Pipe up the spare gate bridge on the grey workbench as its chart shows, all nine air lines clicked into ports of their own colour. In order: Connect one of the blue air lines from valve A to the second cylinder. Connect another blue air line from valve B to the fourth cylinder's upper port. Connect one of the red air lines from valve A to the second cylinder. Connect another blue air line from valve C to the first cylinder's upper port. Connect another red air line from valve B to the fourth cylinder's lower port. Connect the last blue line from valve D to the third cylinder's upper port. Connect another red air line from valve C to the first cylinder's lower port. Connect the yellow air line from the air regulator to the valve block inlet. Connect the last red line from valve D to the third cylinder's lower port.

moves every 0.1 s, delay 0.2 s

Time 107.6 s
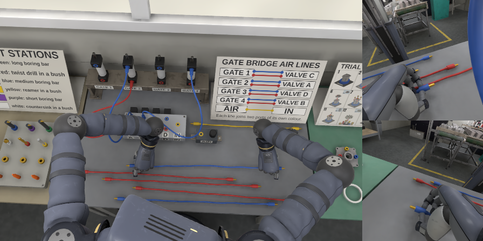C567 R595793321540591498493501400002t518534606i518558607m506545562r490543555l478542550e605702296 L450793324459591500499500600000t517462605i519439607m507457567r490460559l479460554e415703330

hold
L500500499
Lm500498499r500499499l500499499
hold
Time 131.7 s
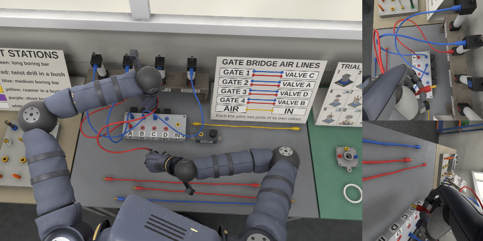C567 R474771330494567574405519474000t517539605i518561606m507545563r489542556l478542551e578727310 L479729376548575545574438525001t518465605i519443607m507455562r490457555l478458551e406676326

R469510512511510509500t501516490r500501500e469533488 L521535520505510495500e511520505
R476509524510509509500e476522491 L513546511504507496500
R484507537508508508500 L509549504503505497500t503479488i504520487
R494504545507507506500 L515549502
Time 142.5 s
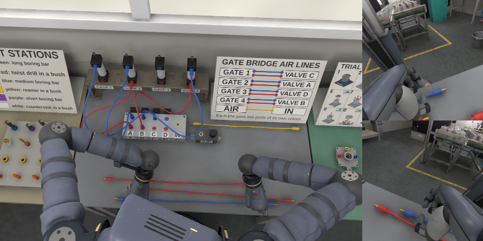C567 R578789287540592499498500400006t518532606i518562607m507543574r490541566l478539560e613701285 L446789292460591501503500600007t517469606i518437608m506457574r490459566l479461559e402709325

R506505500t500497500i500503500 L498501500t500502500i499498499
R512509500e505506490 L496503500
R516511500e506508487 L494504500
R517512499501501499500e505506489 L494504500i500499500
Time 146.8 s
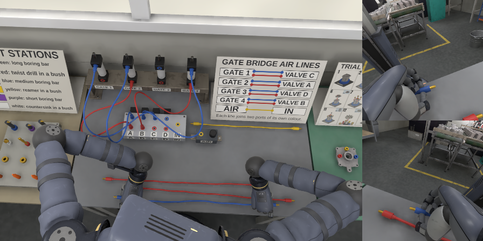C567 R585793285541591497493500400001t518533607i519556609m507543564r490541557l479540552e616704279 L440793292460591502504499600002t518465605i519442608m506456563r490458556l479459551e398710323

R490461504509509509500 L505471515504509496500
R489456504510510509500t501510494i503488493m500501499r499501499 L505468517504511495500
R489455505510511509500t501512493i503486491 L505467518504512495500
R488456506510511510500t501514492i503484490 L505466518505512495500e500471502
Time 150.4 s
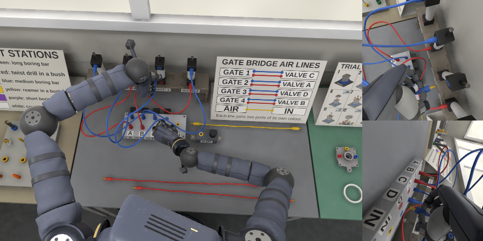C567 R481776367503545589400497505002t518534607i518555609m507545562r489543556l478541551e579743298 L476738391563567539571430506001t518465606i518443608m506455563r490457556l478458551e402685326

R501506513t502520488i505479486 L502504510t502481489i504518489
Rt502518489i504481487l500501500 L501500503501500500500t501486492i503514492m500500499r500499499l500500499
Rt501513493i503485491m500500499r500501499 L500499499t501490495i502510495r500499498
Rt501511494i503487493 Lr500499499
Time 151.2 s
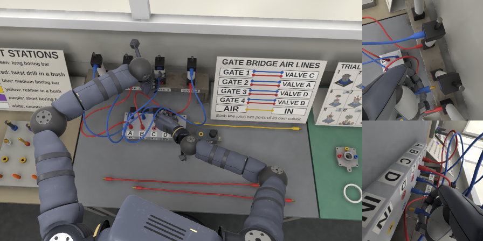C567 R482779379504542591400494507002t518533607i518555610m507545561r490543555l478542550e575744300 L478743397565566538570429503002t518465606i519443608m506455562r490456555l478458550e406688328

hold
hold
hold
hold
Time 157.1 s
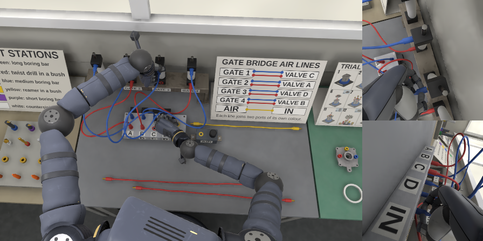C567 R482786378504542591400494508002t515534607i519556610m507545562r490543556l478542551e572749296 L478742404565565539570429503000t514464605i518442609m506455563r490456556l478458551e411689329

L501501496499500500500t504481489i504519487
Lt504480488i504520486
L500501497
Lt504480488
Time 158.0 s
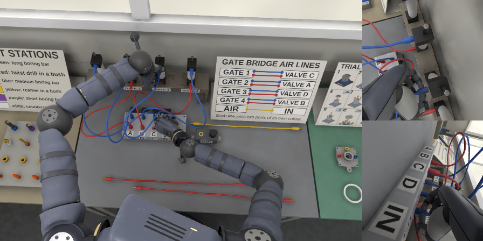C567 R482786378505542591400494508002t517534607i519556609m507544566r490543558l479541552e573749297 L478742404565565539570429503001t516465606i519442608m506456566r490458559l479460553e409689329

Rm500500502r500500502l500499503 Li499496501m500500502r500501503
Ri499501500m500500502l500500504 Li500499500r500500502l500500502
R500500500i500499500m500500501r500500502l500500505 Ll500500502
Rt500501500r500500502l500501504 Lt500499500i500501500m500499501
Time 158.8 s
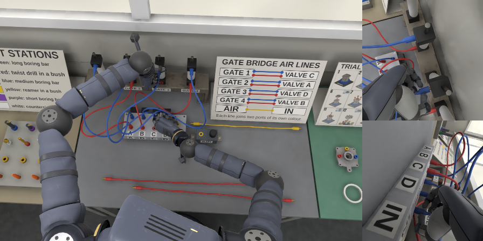C567 R482785378505542591400494508007t518531607i518563608m506544574r490541566l479539562e573749297 L478742403565565539570429503007t518468607i518437608m507457574r490459566l478461559e409689329

hold
Rl500500499
hold
Rl500500499 L500500496
Rl500501499 L500501490
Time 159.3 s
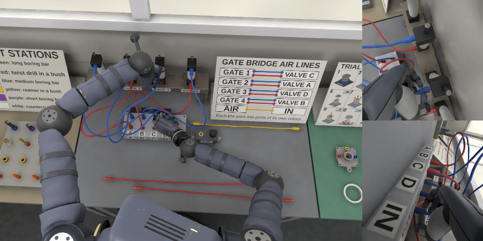C567 R482785378505542591400494508007t518532607i518563608m506544574r490540566l479538562e573749297 L478742403565565539570429503007t518468607i518437608m507456574r490459566l478461560e409689329

Rl500501498 L500501491l501500500
hold
L500500499
Rl500500499
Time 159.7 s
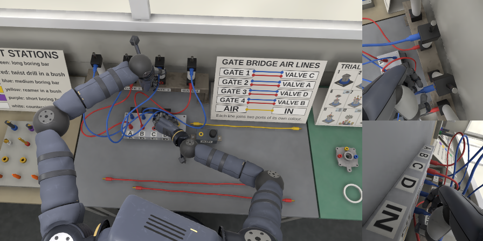C567 R482785378505542591400494508007t518532607i518563608m506544574r490540566l479539560e573749297 L478743400565565539570429503006t518468607i518437608m507456574r490459566l479461560e407689328

hold
hold
hold
hold
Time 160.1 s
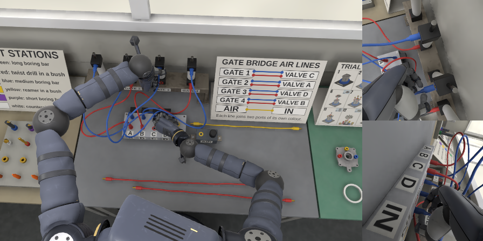C567 R482785378505542591400494508007t518532607i518563608m506544574r490540566l479539559e573749297 L478743400565565539570429503006t518468607i518437608m507456574r490459566l479461560e407689328

Rl501500500 Lt500499500i500502500
Rl501500501 Lt500496500i501505500
Li501505500
Lt500496500i501505500
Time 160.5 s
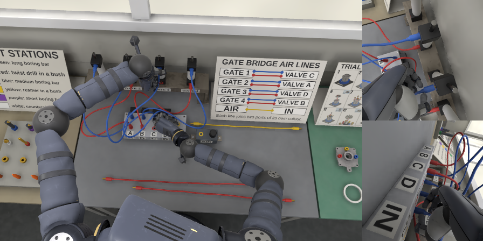C567 R482785378505542591400494508007t518532607i518563608m506544574r490540566l479539559e573749297 L478743400565565539570429503006t518468607i518438608m507456574r490459566l479461560e407689328

Lt500503500i500505500
Rl500499500 Li500505500
Lt500498498i500504498r500500499
Lt501490495i502508494m500500497r500500497l500500498
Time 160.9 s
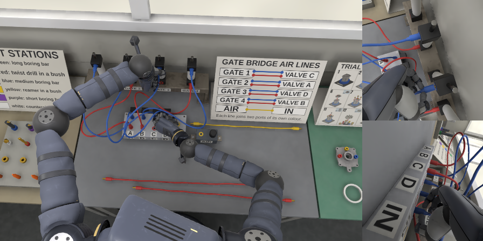C567 R482785378505542591400494508007t518532607i518563608m506544574r490540566l479539560e573749297 L478743400565565539570429503001t518466607i519444609m507456574r490459566l479461560e407689328

Lt501486493i502511492l500500497
Lt501489494i502510494m500500497r500500497
Lt501489495m500500497r500500497l501500497
Rl500501500 Lt501488494i500512493m500500497
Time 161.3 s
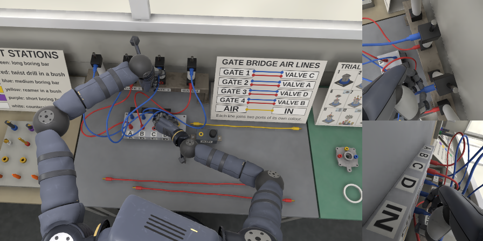C567 R482785378505542591400494508007t518532607i518563608m506544574r490540566l479538560e573749297 L479743400565566539570429503000t518464606i521446608m507456572r490460564l479461557e407689328

Lt502486493i500514491m500500497r500500497l501499498
Lt502485492i501515490m500500497r499500497l500500498
Lt502490495i502511494m500500497l500500498
Lt502491496i502510495m500500497r500499497l500500498
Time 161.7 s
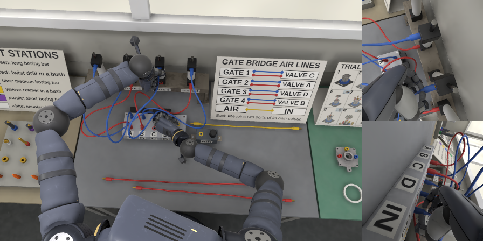C567 R482785378505542591400494508007t518532607i518563608m506544574r490540566l479539560e573749297 L479743400565565539570429503000t517463606i519446608m507456568r491460560l480460555e407689328

Lm500500497l500499498
Lr500499498
hold
Lt502490494i502511493m500499499r499499499l500499499
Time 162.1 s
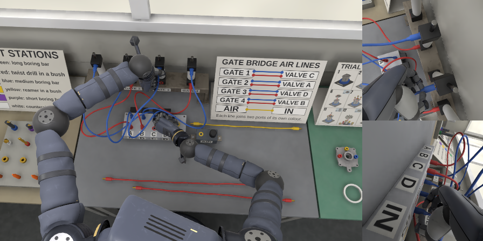C567 R482785378505542591400494508007t518532607i518563608m506544574r490540566l479539560e573749297 L478743400565565539570429503000t517463606i519446609m507456564r490459557l479460552e407689328

Rl501500501 Lt502487493i502513491
L500500502t502490495i502510494m500499499r500499499l500499499
L500498506t502488494i502512493r500499499
L501498509t503486493i503514491
L503499511t503484491i503516489
L504499512t504483489i503518487
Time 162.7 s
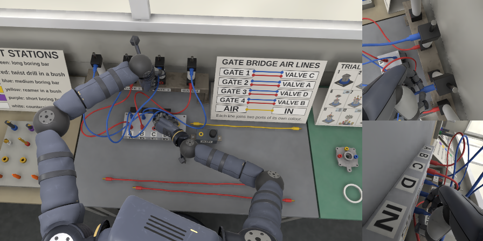C567 R482785378505542591400494508007t518532607i518563608m506544574r490540566l479539560e573749297 L479742400565566539570429503000t516463606i519446608m507455563r490458556l478458551e408689328

L503498511t505481488i505519486
L502496510501500499500t505481488i505520486
Rl500499500 L500495511
L499494511
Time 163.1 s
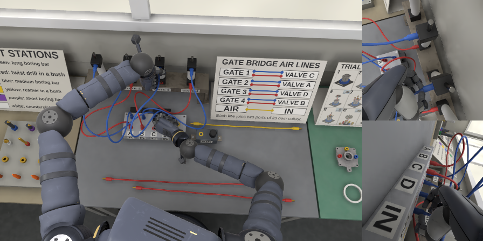C567 R482785377505542591400494508007t518532607i518563608m506544574r490540566l479539560e573749297 L479743401565566539570429504000t516462605i519445608m507455563r490457556l478458551e410689329

L497495511
L497496511
Rl500501500 L498498511
L499499512
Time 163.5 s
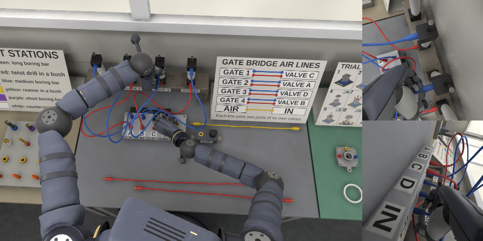C567 R482785377505542591400494508007t518532607i518563608m506544574r490540566l479538560e573749297 L479742401565566539570429503000t515462605i519445608m507455562r490457556l478458551e409689329

L500498513
L500498512
L500498508
L499499504
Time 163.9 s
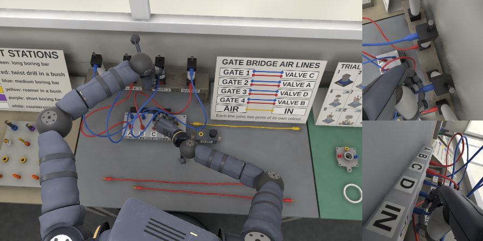C567 R482785377505542591400494508007t518532607i518563608m506544574r490540566l479539560e573749297 L479742401565565539570429503000t515462605i519445608m507455562r490457556l478458551e409689329

L498500501
L498500500
Rl500500499
L499499500
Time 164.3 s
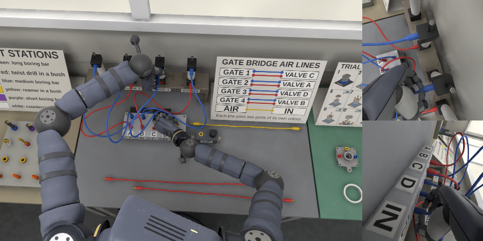C567 R482785378505542591400494508007t518532607i518563608m506544574r490540566l479539560e573749297 L479743401565565539570428503000t516462605i519446608m507455562r490457556l478458551e408689329

hold
Lt504482489i504519487
Lt504486492i504516490r500499500
Lt504484490i504518488
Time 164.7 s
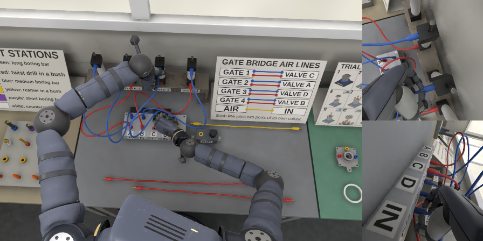C567 R482785378505542591400494508007t518532607i518563608m506544574r490540566l479539559e573749297 L479743401565565539570428503000t516462605i519446608m507455562r490457556l478458551e407689328

Rl501500500 Lt504485491i504516489
Lt503491495i502509494m500501504r500501502l501501503
Rl501500501 Lt502501500i500498498m500502508r500502506l501502507
Lt502506502i499492499m500501507r500502506l500502505
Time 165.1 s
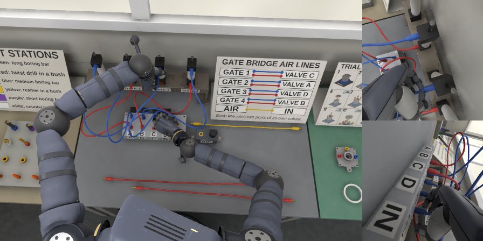C567 R482785378505542591400494508007t518532607i518563608m506544574r490540566l479539559e573749297 L479743401565565539570428503000t516462605i519446608m507455563r490457556l478458551e407689328

Lt502507503i499492500l500501503
Lt501506502i499493501m500500502r500500502l500500503
Lt500502499i500498500m500500502r500500502l500500503
Lm499500504r500500502l500500504
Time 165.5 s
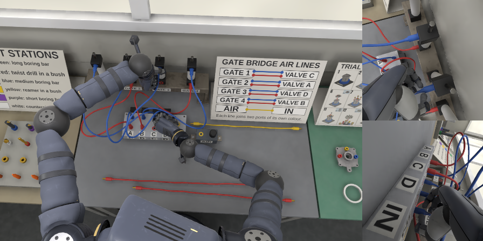C567 R482785378505542591400494508007t518532607i518563608m506544574r490540566l479539560e573749297 L478742401565565539570428503006t518468608i518438608m507456570r490459562l478461556e407689328

R499498495 L497497498t500499499i500501500r500500502l500500504
R499493481 L489490493
R498489466l499500500e512501491 L481481488r500501501l501501502e479486492
R496488454e513504487 L476475483r500501501l501500500
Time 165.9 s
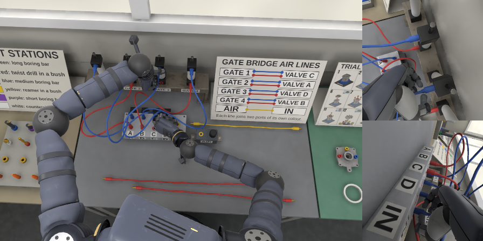C567 R482785376505542591400494508007t518532607i518563608m506544574r490540566l479539560e573749296 L477742400565565539570428503007t518469607i518437608m506457574r490459565l478461561e407689328

R497489449e511507484 L475472479500499500500l500500498
R497491449e509509482 L478475474499498501500l500500498
R498491450l501500500e508509482 L482480469498495503500l500500498
R502491450498498498500 L486488465496492504500
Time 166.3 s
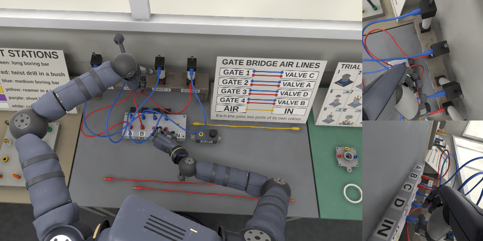C567 R481780356505542591400494508007t518532607i518563608m506544574r490540566l478539560e578750291 L467731392564565540570429504007t518469607i518437608m506457574r490460566l479461561e396683323

R509491455496496496500 L488494464495489505500
R519494467492493493500 L490498466494487506500
R526496478490490491500 L490500468494486507500
R529496486489489490500 L491500469494486507500
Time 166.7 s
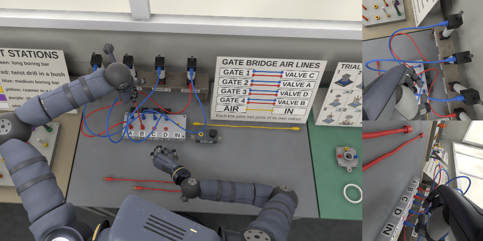C567 R483776336502546589400498503007t518532607i518563608m506544574r490540566l479539560e584752284 L460726377555571545573433517007t518469607i518437608m506457574r490460566l479461560e388677318

R530496489488489490500 L490500468493487506500
R529496489488489490500 L490501468493487506500
R529496489488489490500 L490501468494486507500
R529496490488488489500 L490500468494486507500e503491499
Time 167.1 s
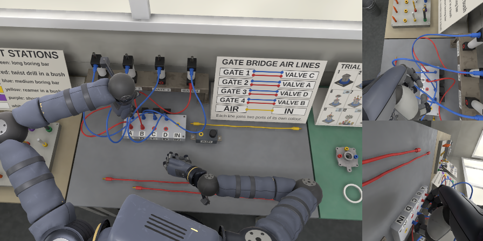C567 R495775329496560580402512486007t518532607i518563608m506544574r490540566l479539560e597737287 L455726364538579547573443537007t518469607i518437608m506457574r490460566l479461560e387674317

R530497490488488489500 L490500469494487506500
R530497490488489490500 L490500469494487506500
R529496490488490490500 L489500468494486506500e502486496
R529495490488490490500 L489500468494486506500e503482495
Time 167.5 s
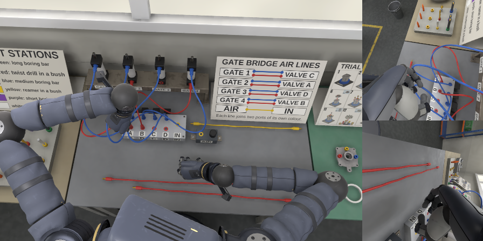C567 R508774323494573568409524466007t518532607i518563608m506544574r490540566l479539560e607717289 L450727350521586546568453556007t518469607i518437608m506457574r490460566l479461560e387671316

R529496490488489490500 L490500469494487506500e500492497
R529496491488489489500 L490501469494487507500e499501500
R529496491488489489500 L490501469494486507500
R529496491488489490500 L489503470494486506500
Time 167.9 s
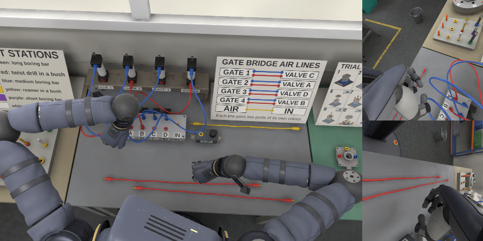C567 R521773317496584554420530447007t518532607i518563608m506544574r490540566l479539560e612702286 L445727335503591542559465573007t518469607i518437608m506457574r490460566l479461560e387666314

R529496490489489490500e503487496 L490508471494487506500
R529496489489489490500e501489498 L491518473494487506500
R528497490488490490500e500492500 L493529478494488505500
R528498492488490489500 L494537484495490504500
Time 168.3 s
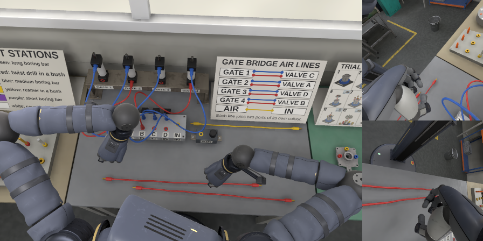C567 R534772311501592539436531430007t518532607i518563608m506544574r490540566l479539560e614695284 L440730322487594533545476586007t518469607i518437608m506457574r490460566l479461560e386667314

R526501494489489489500 L495541488496491504500
R522504496490490490500 L496542489496492504500
R518508499490491491500 L497542489497492503500
R516512500491491491500 L496542489497492503500
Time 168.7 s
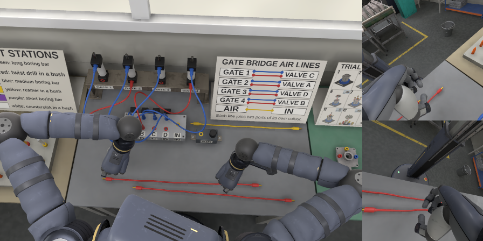C567 R546772307511597524453526416007t518532607i518563608m506544574r490540566l479539560e614693284 L437746315476594523533485593007t518469607i518437608m506457574r490460566l479461560e387675317

R514514501491491491500 L496542489497492503500e505522506
R513514501491492492500 L496541489497492503500
R513514501491492492500e486502519 L496541489496492504500
R514514501491491492500e486502518 L496542489496492504500
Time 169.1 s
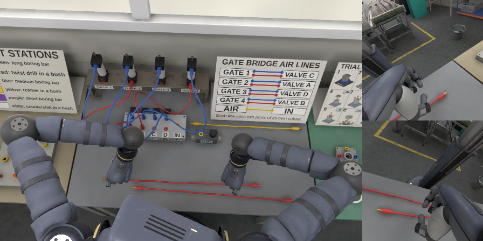C567 R553778306521597512468519407007t518532607i518563608m506544574r490540566l479539560e610694290 L435765309468594515522491597007t518469607i518437608m506457574r490460566l479461560e389686320

R514514501491491491500 L497541492497492503500
R513514500491491491500 L497538498497492503500
R513514500492491492500 L497530506498493502500
R512513500493492493500 L500515516499496501500
